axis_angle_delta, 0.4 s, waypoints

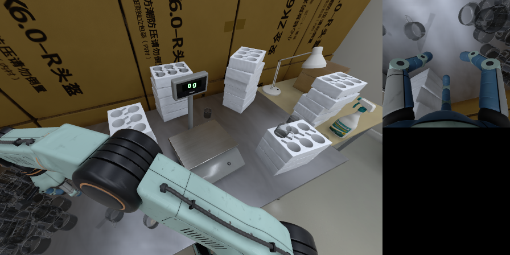R 395 510 976, 0 -1 -100, 85 53 0, 62, tips 0 -39 146, 34 19 146, -34 20 146. Base. Head -22 47. Camera 47 179 1505, 63 -26 -73, -38 -93 0

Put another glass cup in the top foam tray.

position: 0.0 0.0 0.0; rotation: -1.00 0.08 -0.01 0.1; gripper: 6.3; thumb: 0.0 0.1 0.0; index: 0.0 0.0 0.0; middle: 0.1 0.0 0.0
base: 0.0 4.3 0.1
